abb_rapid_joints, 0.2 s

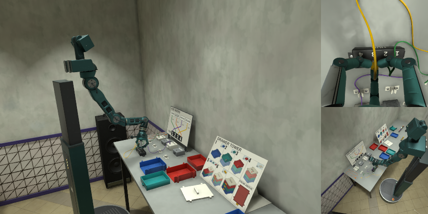R joints 9 21 61 -28 -108 -59, 420 -87 44, -5 11 -99, 70 71 4, 9, tips 0 -15 136, 14 8 136, -7 4 133. Torso joints 821. Base. Camera -496 -1641 825, 58 78 -23, 79 -61 -6
MoveAbsJ [8.8,20.6,61.2,-27.7,-108.3,-59.2], vmax, fine, tool0;
g_MoveTo 9.5;
Set_thumb [0.0,-15.2,136.5];
Set_index [14.2,8.2,136.4];
Set_middle [-6.5,3.8,133.1];
Set_torso [821.0];
Set_base [0.0,0.0,0.0];

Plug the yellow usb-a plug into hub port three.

MoveAbsJ [9.9,26.0,51.0,-26.5,-107.8,-61.4], vmax, fine, tool0;
g_MoveTo 0.0;
Set_thumb [0.0,-4.2,129.5];
Set_index [0.2,0.2,126.4];
Set_middle [0.5,-0.2,127.1];
